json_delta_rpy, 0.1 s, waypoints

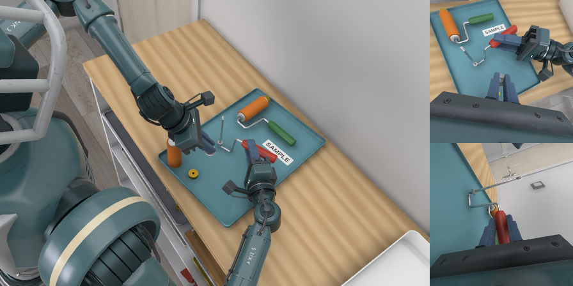R 518 -177 78, 67 74 -6, 7 1 100, 24. L 419 -117 131, 42 -39 -82, -69 -73 0, 10. Base. Camera -28 -450 908, 48 34 -81, 64 -76 6

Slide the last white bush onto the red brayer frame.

{"right": {"position": {"x": 0.1, "y": 0.2, "z": -0.2}, "rotation": {"roll": 0.3, "pitch": 0.3, "yaw": 0.0}, "grip": 0.01}, "left": {"position": {"x": 61.5, "y": 43.6, "z": 37.6}, "rotation": {"roll": -0.1, "pitch": 0.0, "yaw": -5.1}, "grip": 0.06}, "base": {"forward": 0.5, "left": -0.4, "turn_left": 0.0}}
